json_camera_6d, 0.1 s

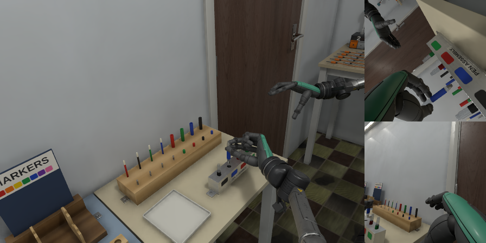R 371 -62 957, -73 69 1, -69 -73 -2, 96, tips 15 -12 123, 21 106 124, 4 106 125, -13 107 122, -28 104 102. L 149 76 790, -85 -20 48, -52 47 -71, 9, tips 15 -34 124, 24 -59 125, 6 -58 125, -10 -41 64, -21 -40 58. Base. Camera 610, -10 -86 -51
{"right": {"position": [0.371, -0.062, 0.957], "rotation": [0.002, 0.023, -1.000, -0.688, -0.726, -0.018], "gripper": 0.096, "thumb": [0.015, -0.012, 0.123], "index": [0.021, 0.106, 0.124], "middle": [0.004, 0.106, 0.125], "ring": [-0.013, 0.107, 0.122], "little": [-0.028, 0.104, 0.102]}, "left": {"position": [0.149, 0.076, 0.790], "rotation": [0.085, 0.858, 0.506, -0.516, 0.472, -0.715], "gripper": 0.009, "thumb": [0.015, -0.034, 0.124], "index": [0.024, -0.059, 0.125], "middle": [0.006, -0.058, 0.125], "ring": [-0.010, -0.041, 0.064], "little": [-0.021, -0.040, 0.058]}, "base": [0.000, 0.000, 0.000]}

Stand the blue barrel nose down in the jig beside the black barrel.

{"right": {"position": [0.371, -0.062, 0.957], "rotation": [0.002, 0.023, -1.000, -0.688, -0.725, -0.018], "gripper": 0.096, "thumb": [0.015, -0.012, 0.123], "index": [0.021, 0.106, 0.124], "middle": [0.004, 0.106, 0.125], "ring": [-0.013, 0.107, 0.122], "little": [-0.028, 0.104, 0.102]}, "left": {"position": [0.150, 0.090, 0.798], "rotation": [0.084, 0.876, 0.476, -0.519, 0.446, -0.729], "gripper": 0.006, "thumb": [0.015, -0.037, 0.124], "index": [0.024, -0.058, 0.124], "middle": [0.006, -0.057, 0.125], "ring": [-0.010, -0.041, 0.064], "little": [-0.021, -0.040, 0.058]}, "base": [0.000, 0.000, 0.000]}
